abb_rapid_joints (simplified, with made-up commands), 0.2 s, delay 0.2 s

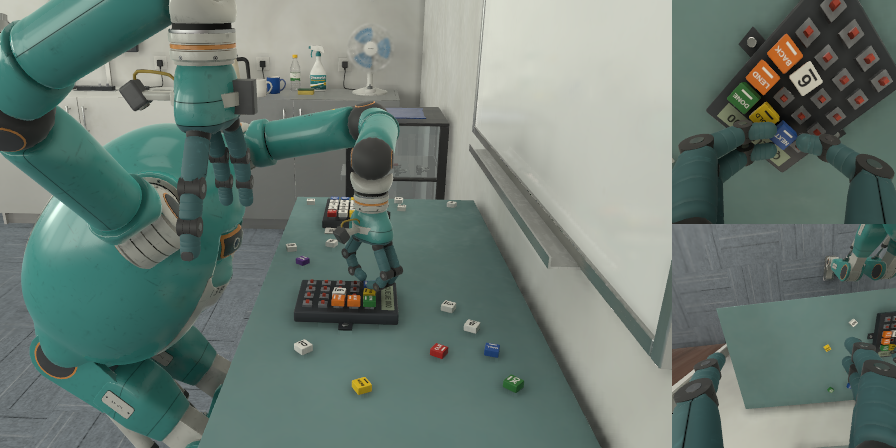R joints 69 143 -24 77 -49 116 79, 311 -540 317, 0 0 -100, 0 100 0, 126, tips 0 -75 146, 12 74 147, -12 74 147. L joints 137 27 -80 89 -77 88 -132, 444 -110 38, 0 0 -100, -73 68 0, 18, tips 0 20 130, 12 -15 130, -12 -14 130. Torso joints 273. Base. Camera 494 -1075 512, -11 93 -35, 99 12 0
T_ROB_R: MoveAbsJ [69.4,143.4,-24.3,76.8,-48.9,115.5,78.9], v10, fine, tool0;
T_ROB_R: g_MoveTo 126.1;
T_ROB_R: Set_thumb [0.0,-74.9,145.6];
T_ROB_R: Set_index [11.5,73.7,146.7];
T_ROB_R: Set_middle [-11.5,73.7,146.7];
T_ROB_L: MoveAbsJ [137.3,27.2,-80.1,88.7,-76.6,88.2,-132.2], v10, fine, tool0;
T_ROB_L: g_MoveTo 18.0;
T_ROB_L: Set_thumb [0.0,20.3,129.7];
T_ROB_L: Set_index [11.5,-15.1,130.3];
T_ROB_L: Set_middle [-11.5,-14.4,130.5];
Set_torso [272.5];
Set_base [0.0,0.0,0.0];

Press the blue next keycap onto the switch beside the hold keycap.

T_ROB_R: Set_index [11.5,73.6,146.8];
T_ROB_R: Set_middle [-11.5,73.6,146.8];
T_ROB_L: MoveAbsJ [137.5,27.0,-79.9,88.1,-76.3,88.6,-132.5], v20, fine, tool0;
T_ROB_L: g_MoveTo 21.6;
T_ROB_L: Set_thumb [0.0,22.4,129.7];
T_ROB_L: Set_index [11.5,-17.1,130.3];
T_ROB_L: Set_middle [-11.5,-16.4,130.4];
Set_base [0.0,0.1,0.0];
